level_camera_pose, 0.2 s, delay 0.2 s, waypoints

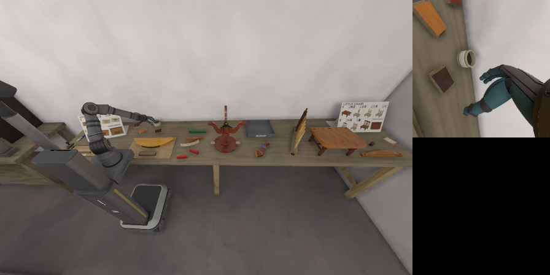R -597 833 1113, 51 85 13, -25 0 97, 69, tips 13 -1 105, 18 80 105, 4 81 105. Base. Camera 1751, -5 70 72, 100 7 0
R351708528551585513475500597069t500500500i500500500m500500500 B500500500

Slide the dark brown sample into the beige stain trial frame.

R349732535554583514475500597067t499500500m500498500 B500499500
